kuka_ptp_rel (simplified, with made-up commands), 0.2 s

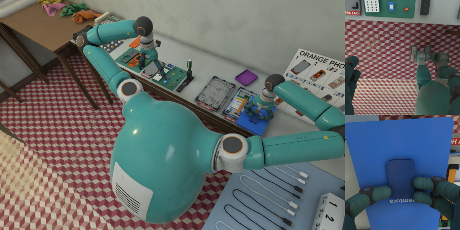R joints 118 86 -84 124 101 -81 -26, 431 -234 39, -1 1 -100, 0 100 1, 29, tips 0 -24 130, 12 22 131, -12 22 131. L joints 129 108 -57 139 -46 104 -22, 277 279 200, 0 0 -100, 0 -100 0, 126, tips 0 75 145, 12 -74 147, -12 -74 147. Torso joints 365. Base. Camera -202 -246 827, 42 38 -82, 59 -80 -6

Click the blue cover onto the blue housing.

R: PTP_REL {A1 0.07, A2 -0.90, A3 0.08, A4 -0.33, A5 -0.26, A6 0.07, A7 0.64}
R: GRIP(14.3)
